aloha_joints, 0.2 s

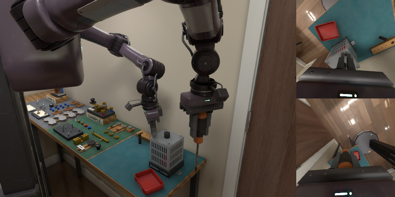R joints 115 53 -127 115 -69 7 -122, 431 -250 334, 0 0 -100, -100 -1 0, 29. L joints 64 24 -95 98 -74 -32 152, 400 42 181, 12 -1 -99, 16 99 0, 7. Torso joints 944. Base. Camera 116 -721 647, 30 88 -36, 94 -33 -1
[1.118, 0.417, -1.651, 1.715, -1.296, -0.562, 2.648, 0.07, 2.015, 0.922, -2.218, 2.003, -1.201, 0.122, -2.137, 0.26, 0.944, 0.000, 0.000, 0.000]

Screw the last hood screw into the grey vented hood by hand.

[1.123, 0.421, -1.655, 1.719, -1.294, -0.557, 2.650, 0.00, 2.018, 0.924, -2.217, 2.003, -1.203, 0.124, -2.138, 0.00, 0.944, 0.000, 0.000, 0.000]
